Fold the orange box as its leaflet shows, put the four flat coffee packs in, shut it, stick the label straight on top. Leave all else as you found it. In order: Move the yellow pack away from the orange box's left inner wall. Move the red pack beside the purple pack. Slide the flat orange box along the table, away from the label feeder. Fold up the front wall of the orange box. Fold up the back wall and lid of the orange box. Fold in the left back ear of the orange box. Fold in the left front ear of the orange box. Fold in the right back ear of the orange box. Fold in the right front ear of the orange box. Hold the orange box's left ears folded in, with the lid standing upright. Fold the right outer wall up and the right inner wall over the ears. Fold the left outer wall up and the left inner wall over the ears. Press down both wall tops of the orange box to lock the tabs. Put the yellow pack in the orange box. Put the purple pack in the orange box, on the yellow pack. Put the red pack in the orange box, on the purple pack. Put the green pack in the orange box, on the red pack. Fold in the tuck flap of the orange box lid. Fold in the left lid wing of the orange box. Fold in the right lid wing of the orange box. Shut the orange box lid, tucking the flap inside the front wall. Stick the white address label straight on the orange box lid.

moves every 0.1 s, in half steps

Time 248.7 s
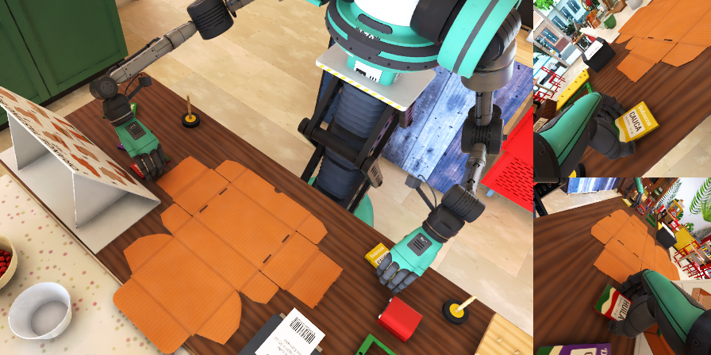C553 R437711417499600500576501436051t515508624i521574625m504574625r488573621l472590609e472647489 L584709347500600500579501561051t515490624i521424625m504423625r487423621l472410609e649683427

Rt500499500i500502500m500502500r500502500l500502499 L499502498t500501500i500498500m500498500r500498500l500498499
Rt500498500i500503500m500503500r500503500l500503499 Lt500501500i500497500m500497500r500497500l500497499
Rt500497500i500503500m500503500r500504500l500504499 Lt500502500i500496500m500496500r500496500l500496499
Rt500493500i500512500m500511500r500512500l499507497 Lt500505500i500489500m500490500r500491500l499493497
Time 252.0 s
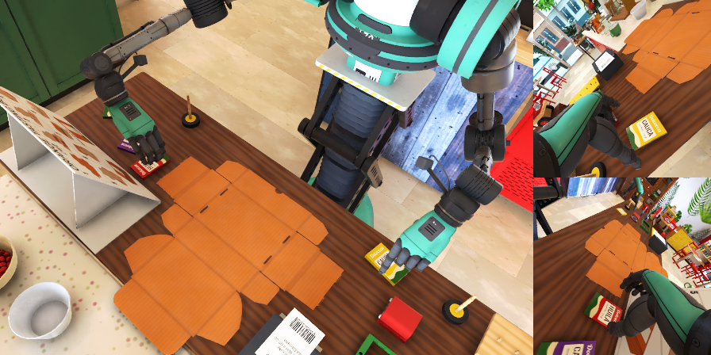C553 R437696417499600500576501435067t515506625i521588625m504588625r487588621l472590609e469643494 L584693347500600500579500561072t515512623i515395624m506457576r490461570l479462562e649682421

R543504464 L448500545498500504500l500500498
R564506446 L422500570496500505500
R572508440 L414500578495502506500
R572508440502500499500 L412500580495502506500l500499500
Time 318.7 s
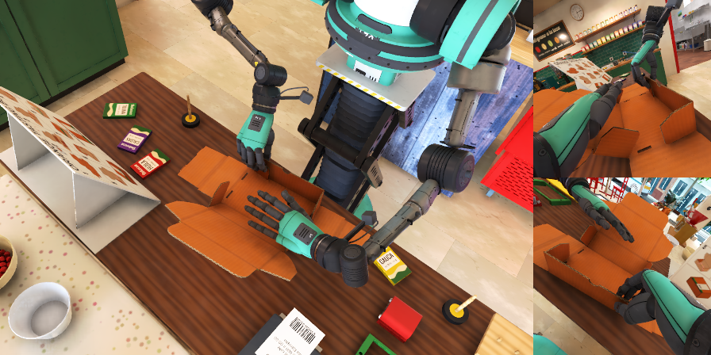C553 R510702413516598490451499413002t517542623i523561625m505557624r488555621l472557609e471649514 L523701368482586548578542454030t556396574i527356596m504347602r482355597l460379588e608669388

R495504506500518500500 L493502500500504500500
R498506504502514499500 L496502501
R500506503502508499500i497476489m500489495r500498500
hold
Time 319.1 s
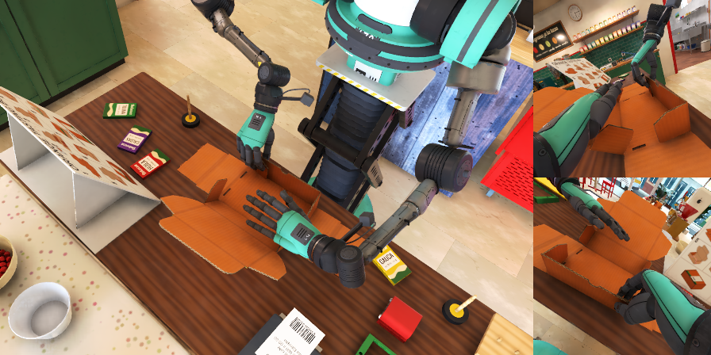C553 R509702413515598489445499417002t517542623i521560625m505558624r488555621l472557609e471651513 L523701368483586548578542453030t556396574i527356596m504347602r482355597l460379588e607668388

Ri499478489r500497499
Ri504480491m500488494r500496498
hold
hold
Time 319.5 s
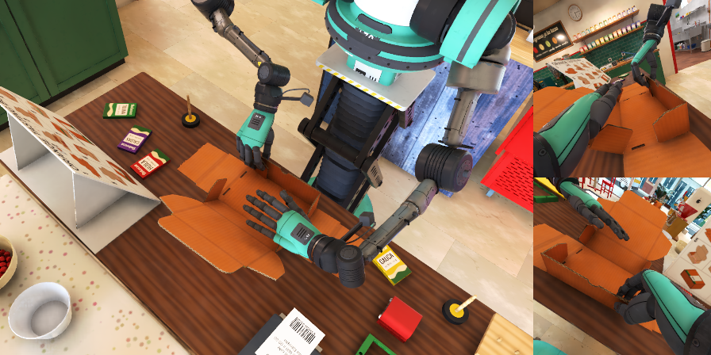C553 R509702413515598489444499417002t518541623i522560625m504557624r488555621l472557609e471651514 L523701368483586548578542453030t556396574i527356596m504347602r482355597l460379588e607668388

Rt500533481i498478490r501497499 L497500500
R502504499
hold
hold
hold
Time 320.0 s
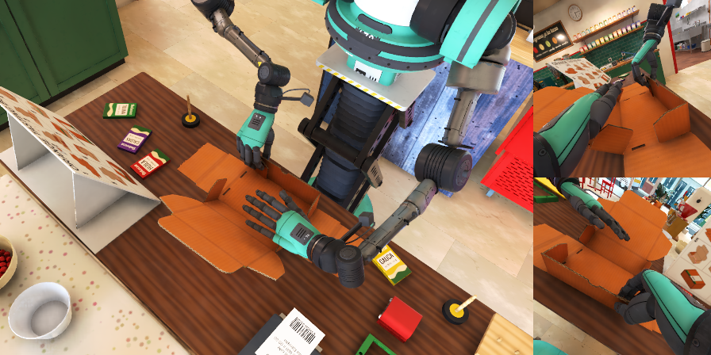C553 R509702413515598489444499417002t517541623i519559625m504557624r488555621l472557609e471651513 L522701368483586548578542453030t556396574i527356596m504347602r482355597l460379588e607668388

Rt500533481i501479491r500497499 L503510500500498500500
L507520500500494500500
L508526501500492500500
Rt498533481i495478490 L508524501500494500500
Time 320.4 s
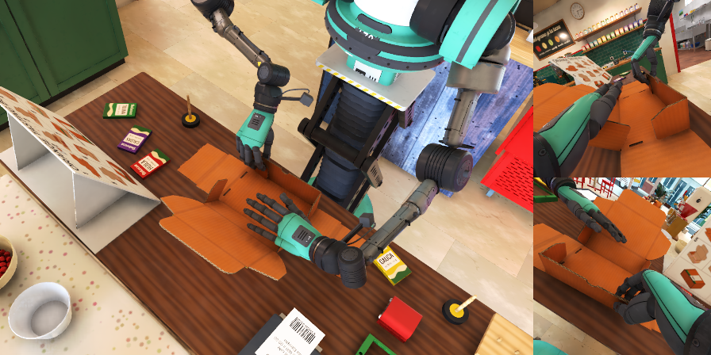C553 R509702413515598489444499417002t519541623i525559625m504557624r488555621l472557609e471651513 L523704368481586548579542455030t556396574i527356596m504347602r482355597l460379588e608670389

L506524501500496500500
L503524500
L498522501
Rt498537479i490481490m501491495 L500520503
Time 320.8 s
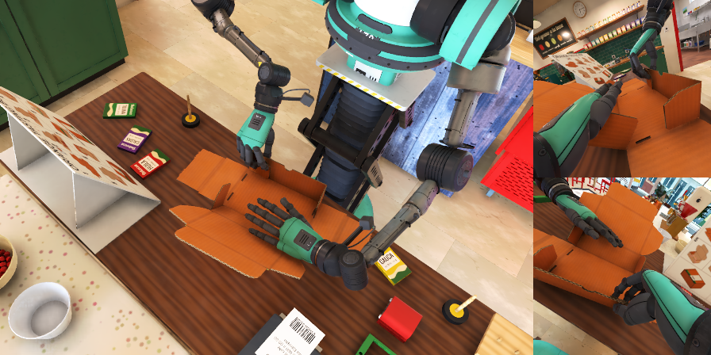C553 R509702413515598489444500417002t518538624i530556624m504556623r488556622l472557609e472651513 L524709368480586547580542457030t556396574i527356596m504347602r482355597l461379588e609671390

L506514508t499500500l500498498
L513512517
Ri498482492r501495498 L517512525t499500501l499498498
Rt501536479i499483492 L518510527t501501501l498499498
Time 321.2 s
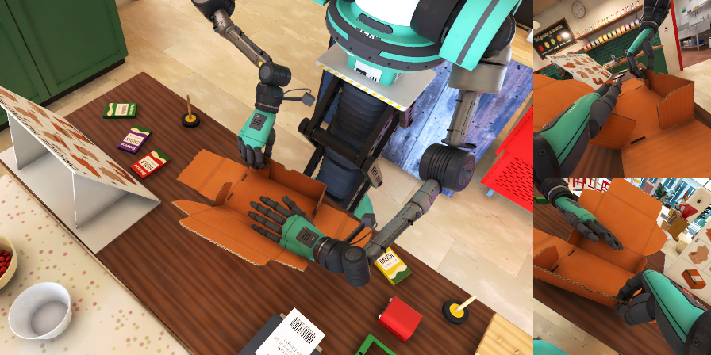C553 R510702413515598489444499417003t516539623i520557624m505557623r487557622l472557609e472651513 L525709370480586547580542457029t555396574i527356596m504347602r482355597l462376585e612672392

L518510527t501500501l497499498
L518510527t499500500l497500498
Ri501484493 L518512527t499499500l498500498
L518512524
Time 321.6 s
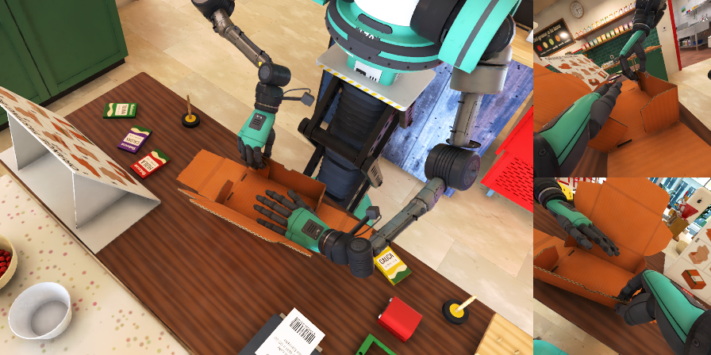C553 R510702413515598489445499417003t516539623i518557624m505557623r488557622l472557609e472651513 L529710376480586546580542456029t554396575i527356596m504347602r482355597l459377586e617676395

L517514522
L516514521500500500500t501500500l500498497
L511518514494500505500
L506524508489500509500t501500500
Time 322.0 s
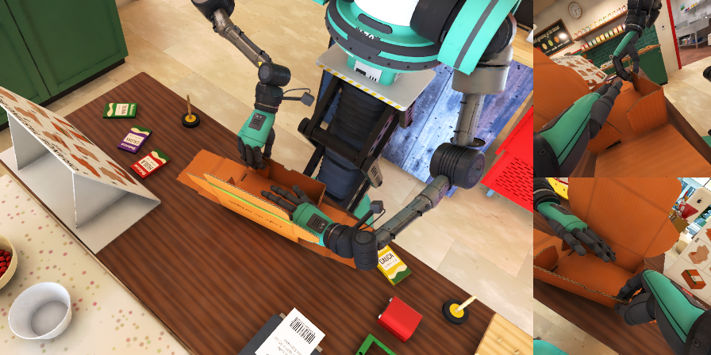C553 R510702413515598489445499417003t516540623i520557624m506557623r488557622l472557609e472651513 L532711379480587545579542455029t555396575i527356596m504347602r482355597l459378587e622678398

L501528504487500513500t499499500
L500528503487500513500t499500500
L502524503493498508500
L502520503t501500500
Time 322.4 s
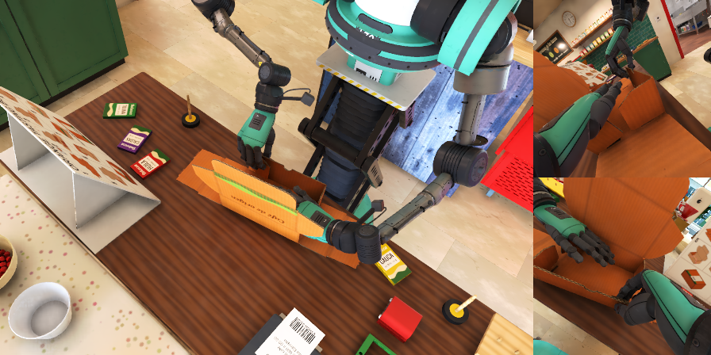C553 R510702413515598489445499417003t516540623i520557624m506557624r488557622l472557609e472651513 L531713378471590533575543450029t554396574i527356596m504347602r482355597l460378587e625679400

hold
hold
L504510502
L506504505509498498500
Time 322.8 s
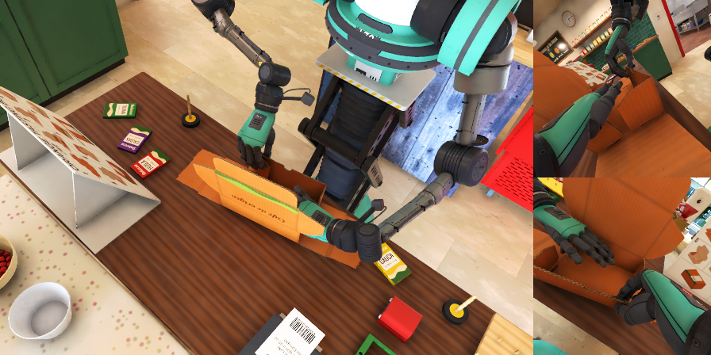C553 R510702413515598489445499417003t516540623i520557624m506557624r488557622l472557609e472651513 L531713379471590532575542449029t556396574i527356596m504347602r482355597l460378587e625679400

Rt502536479m499489495 L510502507507492500500
L517502509506488501500
L520502510504486499500
L520502513504486499500
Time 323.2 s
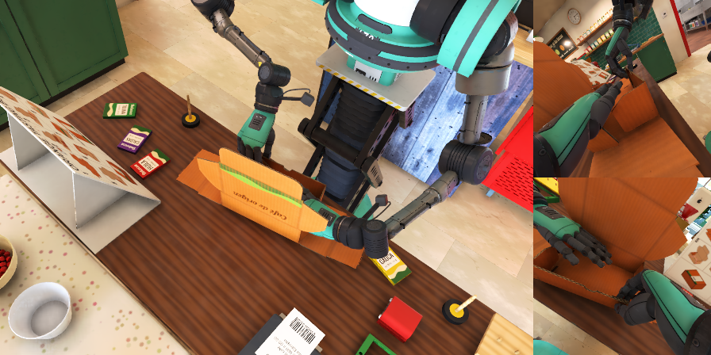C553 R510702413515598489445499417003t516540623i520557624m504557624r488557622l472557609e472651513 L533713380469590532578543454029t556396574i527356596m504347602r482355597l460378587e630680403

L516504511503486500500
L514508509503488500500
L510516507t501500500
L505524506
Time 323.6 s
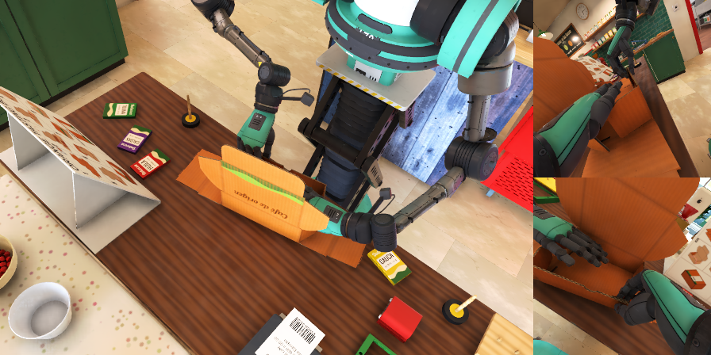C553 R510702413515598489445499417003t516540623i520558624m504558624r488557622l472557609e472651513 L536713381467589530581543462029t555396574i527356596m504347602r482355597l460378587e635681407

L502524506
Lt500500501
Lt501501500
L500522507t502501500
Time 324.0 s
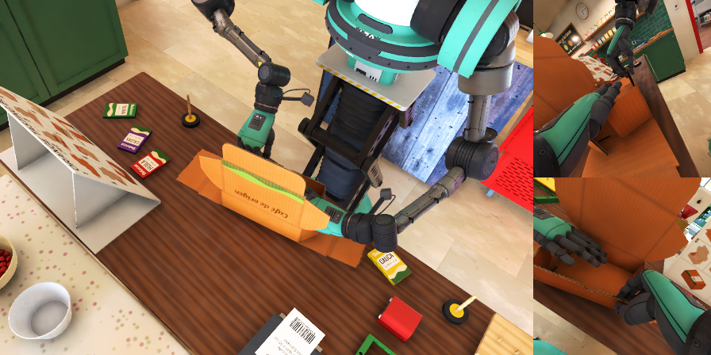C553 R510702413515598489445499417003t516540623i520558624m504558624r488558622l472557609e471651513 L537713381467589530582543461029t553395574i527356596m504347602r482355597l460378587e635681407

Lt503501500
hold
Rm501487494
hold
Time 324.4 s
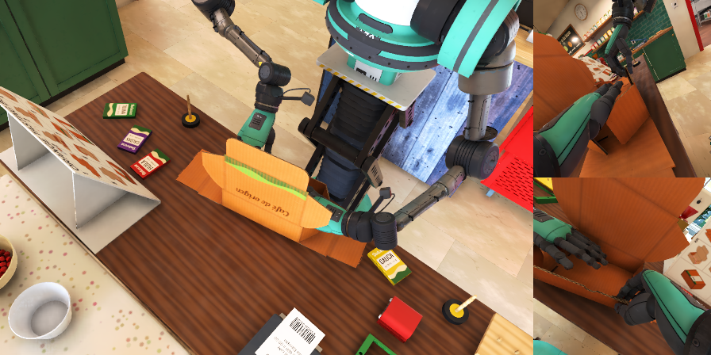C553 R510702413515598489445499417003t516540623i520558624m504558624r488558622l472557609e472651513 L537714382466590528581543461030t557396574i527356596m504347602r482355597l460378586e635682408

L501514502511500494500l500498497
L504508505518500491500l500498498
L505504506526500488500
L505502506527500487500
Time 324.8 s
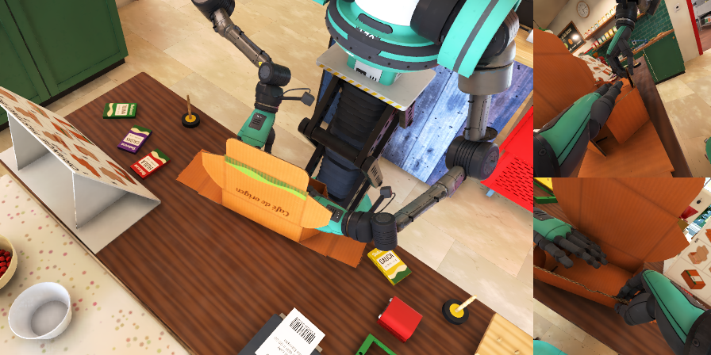C553 R510702413515598489445499417003t516540623i520558624m504558624r488558622l472557609e472651513 L537713383468589533583543463030t556396574i527356596m504347602r482355597l460377585e635681407

L505500506527500487500l500498497
R496506498506500498500 L503500508529500485500l500499498
R495506496508500497500 L504500509527500487500
R494506495509502496500 L504504512523500490500
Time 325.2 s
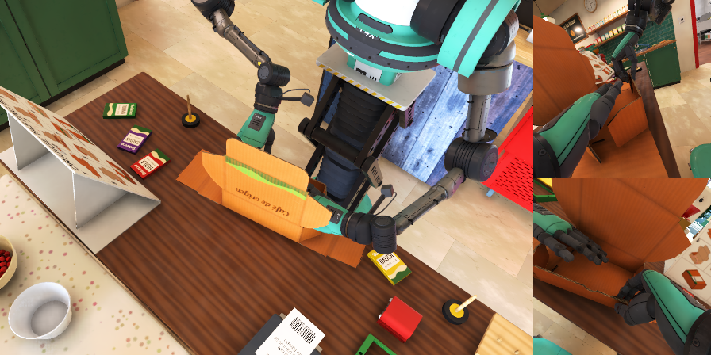C553 R510702413515598491445501417003t516540623i520558624m504558624r488558622l472557609e471651512 L538711384474586543586541469030t556396574i527356596m504347602r482355597l460377585e634681405

R495506496508502497500 L507506515517500492500t499500500l500499498
L509508521515500493500
L507508520l500499498
Ll499498497
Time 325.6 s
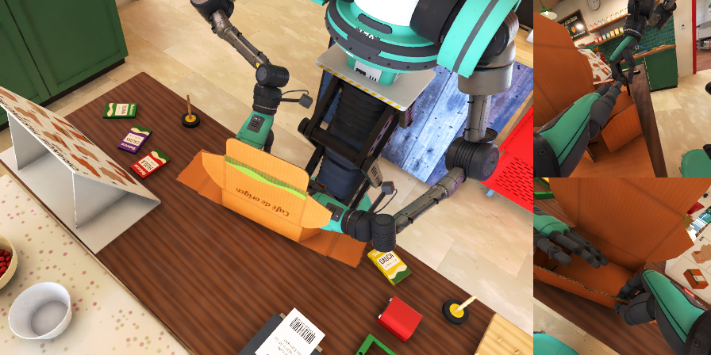C553 R509702413517598494445504417003t516540623i520558624m504558624r488558622l472557609e471651511 L539710388477584549587540472030t555396574i527356596m504347602r482355597l460378587e635681406

hold
Rt502536479i500484494
hold
L501510502504500499500
L502514499497500502500
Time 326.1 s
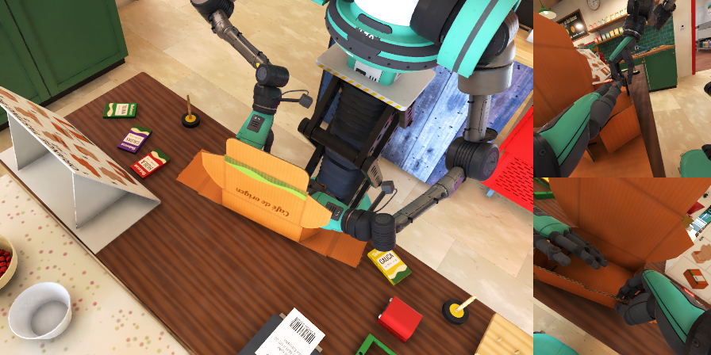C553 R509702413517598494445504417003t516540623i521558625m504558624r488558622l472557609e471651511 L539710388477584549587540471030t555396574i527356596m504347602r482355597l460378587e635681406

L499520496490500507500
L498522494486500508500
L498522494484500509500
L495522496487500510500
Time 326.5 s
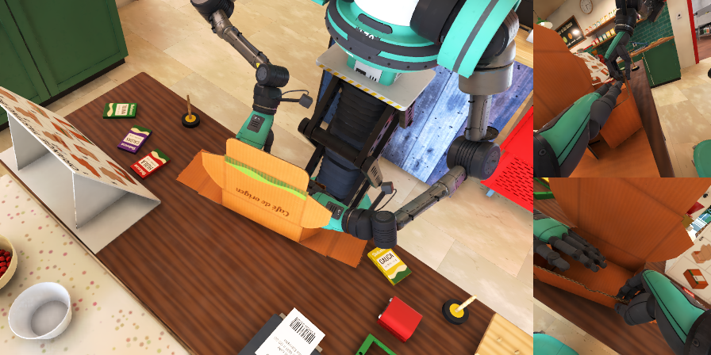C553 R509702413517598494445504417003t516540623i521558625m504558624r488558622l472557609e471651511 L539712386472588538584542465030t555396574i527356596m504347602r482355597l460378587e636681407

L492522499490500507500t499499500
L490522503494498505500
Rt501528486i499487495m501490495r501495498 L488524507495500504500t501500500
Rt500510496i500495498m500496498r500498500 L490522510
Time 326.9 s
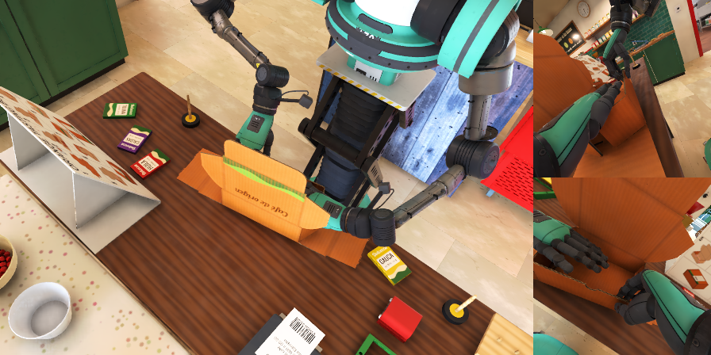C553 R509702413517598494445504417002t516541623i521559625m504558624r488558622l472557609e471651511 L537713385468589532583543463029t555395574i527356596m504347602r482355597l460378587e636682408

Rt500499500i501500500m499500500r500501500l500501500
Rt500498500i500501500m500501500r500501500l500502500 Lt500500501
Rt499498500i500501500m500502500r500502500l500503500
Rt499498500i500502500m500502500r500503500l500503500 Lt499500501
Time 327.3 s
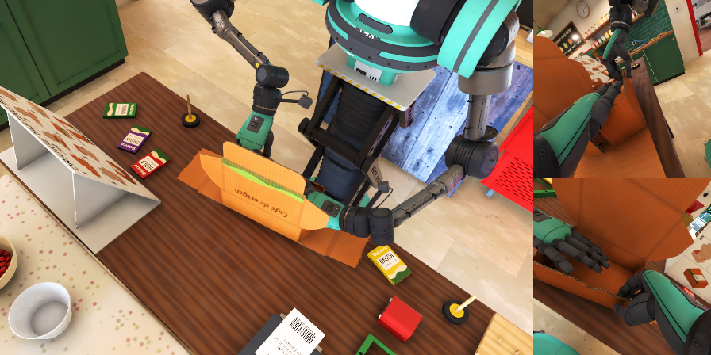C553 R509703413517598494444504417008t516538623i521561625m504561624r488560623l472559609e471651511 L536713386468589532582543463030t556396574i527356596m504347602r482355597l460378587e636682408

Rt499493500i500505500m500505500r500505499l500507500 Lt496499501
Rt499487501i500511500m500512500r500509499l500508500
Rt499488501i500512499r500509499l500509500 L499524506t498500500l500498497
Ri500510499m500505501l500508500 Lt502501500
